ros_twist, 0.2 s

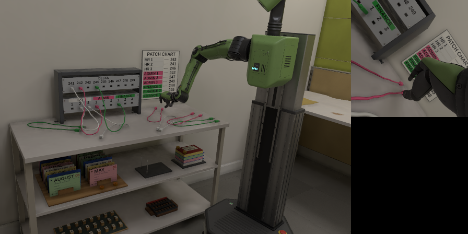R 103 -700 825, -30 -56 -78, 15 -83 54, 18, tips 14 24 124, 15 70 126, 6 44 74, -10 41 66. Base. Camera 1410 769 1352, -67 -68 -30, -73 68 7

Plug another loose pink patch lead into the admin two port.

twist: {linear: {x: -0.033, y: -0.147, z: 0.001}, angular: {x: 0.17, y: 0.84, z: 0.37}}
gripper: {position: 0.017}
thumb: {thumb_x: 0.000, thumb_y: 0.000, thumb_z: 0.000}
index: {index_x: 0.000, index_y: 0.000, index_z: 0.000}
middle: {middle_x: 0.000, middle_y: 0.000, middle_z: 0.000}
ring: {ring_x: 0.000, ring_y: 0.000, ring_z: 0.000}
cmd_vel: {linear: {x: 0.000, y: 0.000}, angular: {z: 0.00}}
